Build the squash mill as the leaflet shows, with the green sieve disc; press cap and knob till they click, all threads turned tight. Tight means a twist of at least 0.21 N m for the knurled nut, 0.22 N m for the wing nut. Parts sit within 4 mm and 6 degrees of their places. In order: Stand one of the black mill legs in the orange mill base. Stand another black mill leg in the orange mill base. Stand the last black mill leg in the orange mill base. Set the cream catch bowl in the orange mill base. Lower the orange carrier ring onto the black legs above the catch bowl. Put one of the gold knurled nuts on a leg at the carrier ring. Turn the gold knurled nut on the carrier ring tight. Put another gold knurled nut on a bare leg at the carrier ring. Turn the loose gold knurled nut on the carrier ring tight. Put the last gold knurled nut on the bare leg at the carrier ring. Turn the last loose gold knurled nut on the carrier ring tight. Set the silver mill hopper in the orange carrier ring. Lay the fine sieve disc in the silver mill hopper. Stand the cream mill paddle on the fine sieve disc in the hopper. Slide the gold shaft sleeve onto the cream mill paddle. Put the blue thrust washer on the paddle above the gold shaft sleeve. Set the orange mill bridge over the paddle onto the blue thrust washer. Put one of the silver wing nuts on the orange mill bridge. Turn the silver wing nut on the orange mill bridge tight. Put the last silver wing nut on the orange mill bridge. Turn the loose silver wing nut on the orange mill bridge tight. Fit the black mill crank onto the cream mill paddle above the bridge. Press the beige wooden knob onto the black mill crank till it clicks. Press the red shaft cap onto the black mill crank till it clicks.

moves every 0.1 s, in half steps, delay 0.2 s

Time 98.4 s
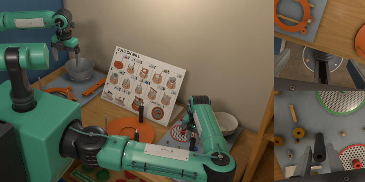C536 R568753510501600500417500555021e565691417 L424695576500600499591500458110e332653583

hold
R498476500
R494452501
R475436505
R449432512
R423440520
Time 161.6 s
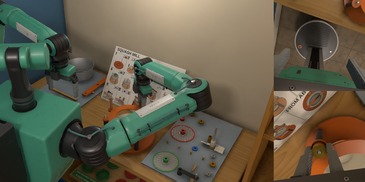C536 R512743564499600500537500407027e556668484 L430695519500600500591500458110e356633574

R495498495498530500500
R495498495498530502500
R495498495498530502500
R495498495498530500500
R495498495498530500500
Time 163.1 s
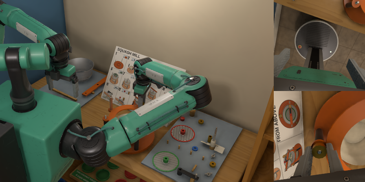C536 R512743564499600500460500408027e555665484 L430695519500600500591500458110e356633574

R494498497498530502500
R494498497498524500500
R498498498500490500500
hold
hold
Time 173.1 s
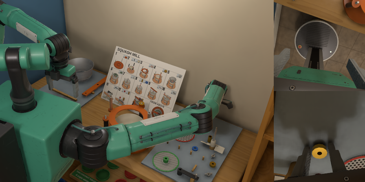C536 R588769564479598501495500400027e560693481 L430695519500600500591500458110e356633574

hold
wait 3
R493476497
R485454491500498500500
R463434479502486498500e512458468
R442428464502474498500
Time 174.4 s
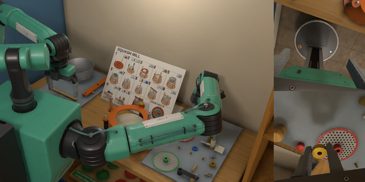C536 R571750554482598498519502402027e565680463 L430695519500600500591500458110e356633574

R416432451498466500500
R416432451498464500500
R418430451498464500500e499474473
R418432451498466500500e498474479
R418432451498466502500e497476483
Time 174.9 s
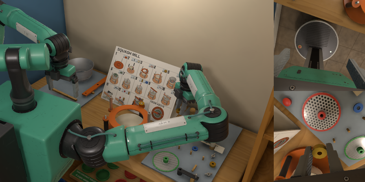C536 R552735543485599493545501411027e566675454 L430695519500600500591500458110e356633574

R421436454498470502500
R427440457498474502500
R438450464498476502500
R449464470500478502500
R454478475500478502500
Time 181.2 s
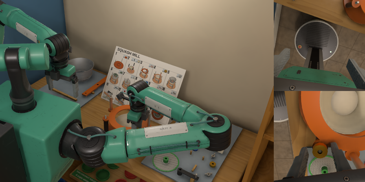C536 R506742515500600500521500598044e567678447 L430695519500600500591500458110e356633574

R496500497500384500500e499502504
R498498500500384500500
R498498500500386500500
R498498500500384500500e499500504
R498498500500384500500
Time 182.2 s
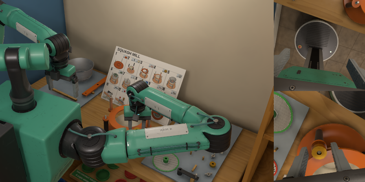C536 R506742515500600500404500471044e567680447 L430695519500600500591500458110e356633574

R496498499500472500500
hold
R498498500500500500460
R498498498500500500460
R496498497500500500460
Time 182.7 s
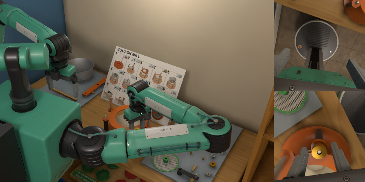C536 R506742515500600500418500443044e567680447 L430695519500600500591500458110e356633575

R496498499500500498474
hold
hold
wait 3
R496498499500544500500
R496498499500588500500e500496500
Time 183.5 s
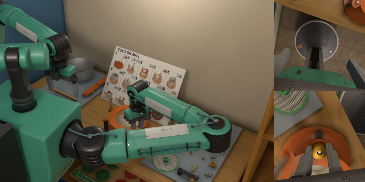C536 R506742515501600500418500443025e567680447 L430695519500600500591500458110e356633575

R496498499500610500500
R496498499500610500500e498490502
R498498500500610498500
R498498500500610498500
R498498500500610500500
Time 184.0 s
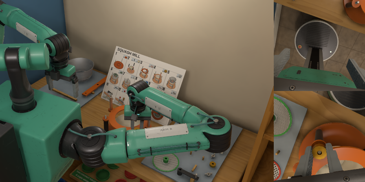C536 R506742515500600500400500509025e567679447 L430695519500600500591500458110e356633575

R498498500498610500500e499496504
R498498498498612498500
R500498498498610498500
R500498498498608500500e500496500
R500498498498610500500
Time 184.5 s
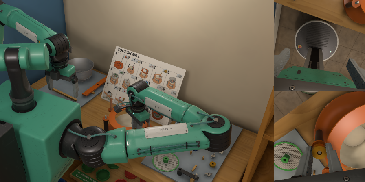C536 R505742515500600500461500592025e567679447 L430695519500600500591500458110e356633574

R500498498498612500500e497490506
R501498496498610500500
R501498496498608500500
R499498496498612500500e500496502
R499498496498612500500
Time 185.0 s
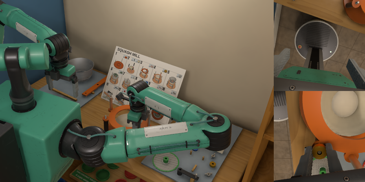C536 R505742516500600501546500589025e567678446 L430695519500600500591500458110e356633574

R499496494498610500500
R499496494498608500500e500494500
R499496494498608502500
R497496493498610502500
R497496493498610502500e497492504
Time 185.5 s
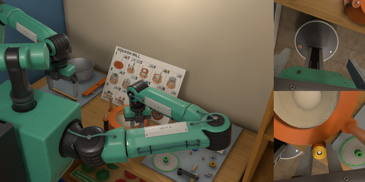C536 R506742516500600501600500500025e567677446 L430695519500600500591500458110e356633574

R497496493498610502500
R497496495498610502500
R497496495498610500500
R497496495498610500500e499492504
R495496495498610502500
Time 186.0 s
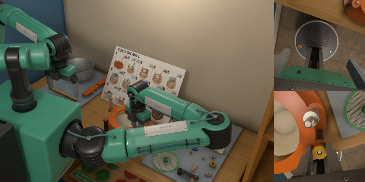C536 R506742516501600501563500423025e567676446 L430695519500600500591500458110e356633574

R495496495498612500500
R495496495498612500500e499492504
R494496497500602502512
R496496497500566500500
R498498498498526500500
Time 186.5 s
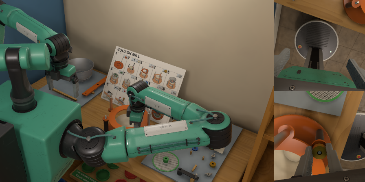C536 R506742515501600500461501408028e566674446 L430695519500600500591500458110e356633574

R498498500
hold
hold
hold
R496498497500456500500
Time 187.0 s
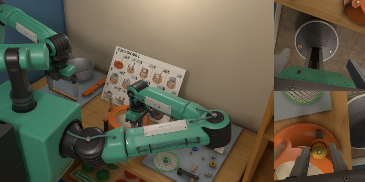C536 R506742515501600500444500417037e566674447 L430695519500600500591500458110e356633574

R496498497500412500500e502502500
R498498500502390500500
R498498500502392500500e500500498
R498500500500392500500
R496498499500390500500
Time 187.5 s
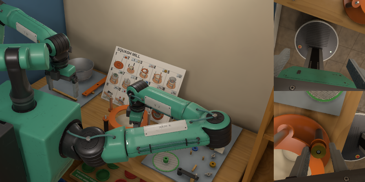C536 R506742515500600500491500400037e566675447 L430695519500600500591500458110e356633574

R496498499500390500500e502504502
R498498498500388500500
R498498498500388500500
R498498500500390500500e502502500
R498498500502390500500
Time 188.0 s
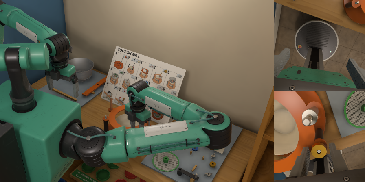C536 R506742515500600500577500436037e567676447 L430695519500600500591500458110e356633574

R496498499502390500500
R496498497500390500500e499500504
R498498500500390500500
R498498500500388500500
R496498499500390500500
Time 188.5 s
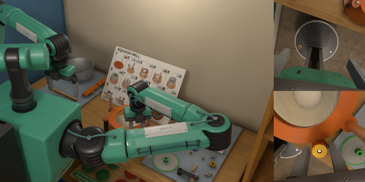C536 R506742515500600500596500529037e567677446 L430695519500600500591500458110e356633574

R498498500500392500500e499498504
R498498498500392500500
R498498498500390500500
R496498499500388500500
R498498500500390500500e502504502
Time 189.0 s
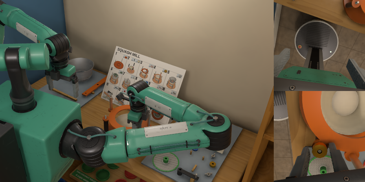C536 R506742515500600500529500596037e567677447 L430695519500600500591500458110e356633574

R498498500500390500500
R498498500500390500500e500498502
R496498499500390502500
R496498499500390502500
R498498498500390500500e499502504
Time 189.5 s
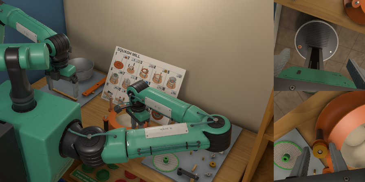C536 R506742515501600500436501576037e567679447 L430695519500600500591500458110e356633574

R498498498500390500500
R496498499502390500500
R496498499502390500500e500502502
R498498500500398500500
R498498500500434500500
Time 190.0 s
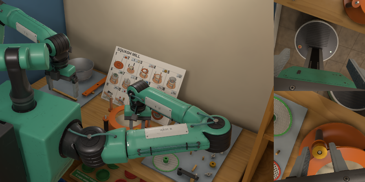C536 R506742515500600500402500479037e567680446 L430695519500600500591500458110e356633574

R496498499500472500500
hold
R498498498500500498463
hold
hold
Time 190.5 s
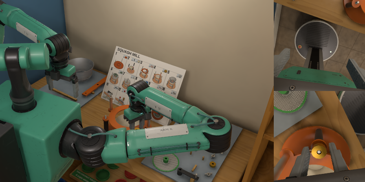C536 R506742515500600500418500442037e567680447 L430695519500600500591500458110e356633575

hold
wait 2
R496498497500544500500
R496498497500588500500e497494504
R496498499500610500500
R496498499500612500500
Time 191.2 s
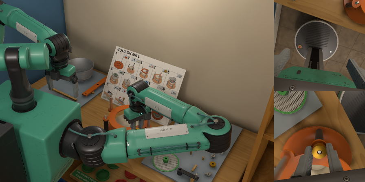C536 R506742515500600500413500452026e567680447 L430695519500600500591500458110e356633575

R498498500500612500500e500498502
R498498498498608500500
R498498498498610500500
R498498498500610500500e498494502
R498498498500610498500
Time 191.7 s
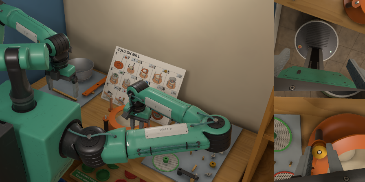C536 R506742515500600500416500554026e567680447 L430695519500600500591500458110e356633574

R498498498498610498500
R498498498498610500500e500496502
R498498498498612500500
R501498496498610498500
R501498496498610498500e500494502
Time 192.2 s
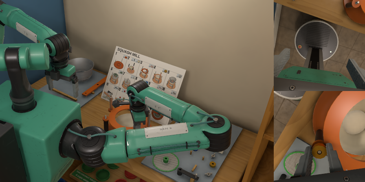C536 R506742515499600500499500600026e567678446 L430695519500600500591500458110e356633574

R499498496498610498500
R499498496498610500500
R499498496498610500500e500494502
R499498496498612500500
R499498496498610500500
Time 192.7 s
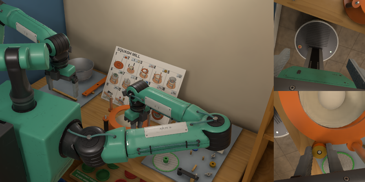C536 R506742516500600500583500556026e567677446 L430695519500600500591500458110e356633574

R496498497500610500500e497492504
R498496498498610500500
R498496498498610500500
R498496498498610500500
R498496498498610498500e499492506
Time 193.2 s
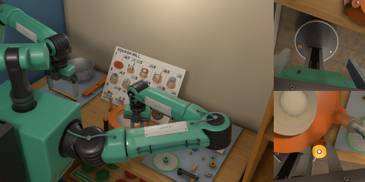C536 R506742515500600500596500471025e567676446 L430695519500600500591500458110e356633574

R498496498498610498500
R498496498498612500500e497490506
R498496498498612500500
R498496498498612498500
R499496496498610498500e499492504
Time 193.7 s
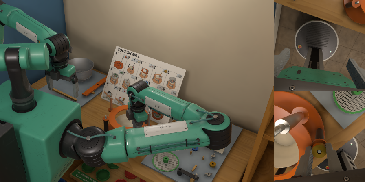C536 R506742515500600500519500402025e567675446 L430695519500600500591500458110e356633574

R499496496498602500512
R499496496498566500500
hold
hold
hold
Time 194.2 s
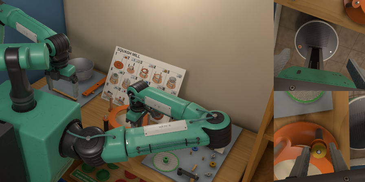C536 R506742515500600500445500416037e566675446 L430695519500600500591500458110e356633574

hold
hold
hold
R498498500500458500500
R498498500500414500500e499500504
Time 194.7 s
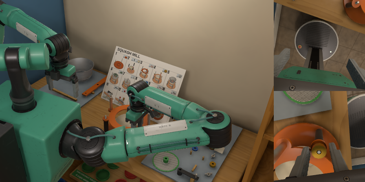C536 R506742515500600500444500417037e566674447 L430695519500600500591500458110e356633574

R496498499500390500500
R496498499502390500500
R496498499502390500500e500502502
R498500498500390500500
R498498498500390500500
